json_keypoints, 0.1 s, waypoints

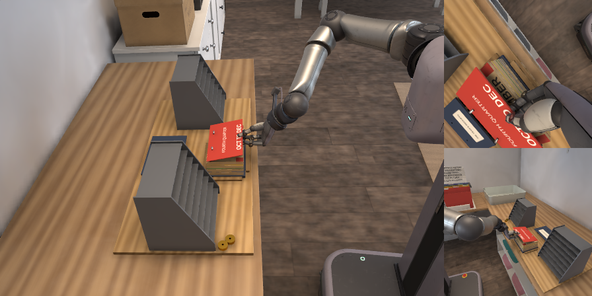R 537 -121 860, 98 7 -19, -18 -10 -98, 0, tips 13 35 104, 19 45 105, 4 44 104, -8 32 49. Base. Camera 419 772 1561, 15 -76 -64, -99 -15 -6
{"arm": {"points": [419.3, -129.5, 882.5, 538.7, -120.4, 870.1, 535.1, -122.4, 850.5], "thumb": [12.5, 35.4, 104.3], "index": [18.9, 45.1, 105.0], "middle": [3.9, 44.1, 104.3], "ring": [-8.1, 31.8, 49.0]}, "base": [0.0, 0.0, 0.000]}

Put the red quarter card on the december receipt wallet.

{"arm": {"points": [415.8, -130.3, 882.4, 535.3, -121.1, 870.9, 531.9, -123.0, 851.2], "thumb": [13.5, 40.9, 102.3], "index": [18.4, 42.1, 104.0], "middle": [3.9, 41.6, 103.3], "ring": [-8.2, 32.7, 48.4]}, "base": [0.0, 0.3, 0.000]}
